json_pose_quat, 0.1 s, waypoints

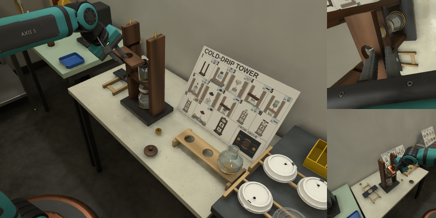R 609 -50 296, 52 -21 -83, -77 31 -56, 15. Base. Camera -48 -600 804, 65 37 -67, 50 -87 0
{"arm": {"position": [0.609, -0.050, 0.296], "rotation": [0.163, -0.536, 0.793, -0.241], "gripper": 0.015}, "base": [0.000, 0.000, 0.000]}

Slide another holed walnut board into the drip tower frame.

{"arm": {"position": [0.617, -0.052, 0.294], "rotation": [0.166, -0.539, 0.790, -0.240], "gripper": 0.013}, "base": [0.000, 0.001, 0.000]}
